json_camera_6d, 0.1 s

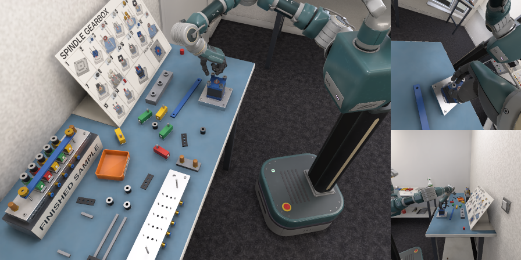R 64 -222 1186, 1 62 78, 96 -22 17, 20, tips 15 29 125, 24 64 125, 6 64 125, -10 40 65, -22 40 57. Base. Camera 915, 0 -61 -79
{"arm": {"position": [0.064, -0.222, 1.186], "rotation": [-0.280, -0.749, 0.601, 0.960, -0.222, 0.171], "gripper": 0.020, "thumb": [0.015, 0.029, 0.125], "index": [0.024, 0.064, 0.125], "middle": [0.006, 0.064, 0.125], "ring": [-0.010, 0.040, 0.065], "little": [-0.022, 0.040, 0.057]}, "base": [0.000, 0.000, 0.000]}

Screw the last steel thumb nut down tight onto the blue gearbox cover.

{"arm": {"position": [0.065, -0.224, 1.186], "rotation": [-0.717, -0.548, 0.431, 0.697, -0.565, 0.441], "gripper": 0.020, "thumb": [0.015, 0.029, 0.124], "index": [0.024, 0.064, 0.125], "middle": [0.006, 0.064, 0.125], "ring": [-0.010, 0.040, 0.065], "little": [-0.022, 0.040, 0.058]}, "base": [0.000, 0.000, 0.000]}
